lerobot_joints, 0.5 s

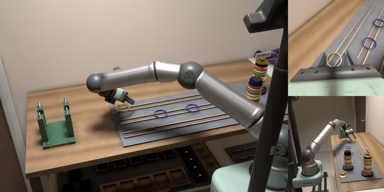R joints -44 57 26 53 -61 98 -60, 531 434 71, 42 -57 -70, -80 -61 1, 72. Torso joints 441. Camera -667 688 856, 81 -23 -53, -29 -96 -2
{"j1.pos": -43.7, "j2.pos": 56.8, "j3.pos": 25.9, "j4.pos": 52.7, "j5.pos": -61.4, "j6.pos": 97.6, "j7.pos": -59.8, "grip.pos": 65, "t1.pos": 441.2}

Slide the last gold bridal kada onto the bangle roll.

{"j1.pos": -45.1, "j2.pos": 59.0, "j3.pos": 25.4, "j4.pos": 48.4, "j5.pos": -62.4, "j6.pos": 97.6, "j7.pos": -62.1, "grip.pos": 65, "t1.pos": 441.2}
